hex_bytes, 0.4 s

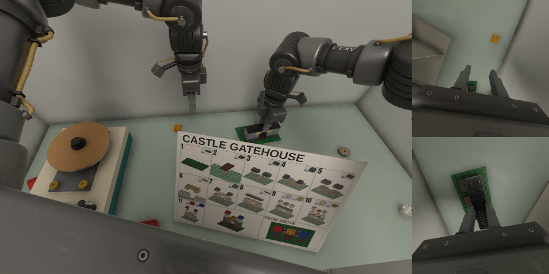R 214 544 436, 0 100 1, 22 1 -98, 24. L -44 430 442, 0 100 0, -11 0 99, 42. Base. Camera 626, 0 82 57, 100 0 0

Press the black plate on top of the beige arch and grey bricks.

8037FE7757FE80C807AB28008008008008008009D8800800800
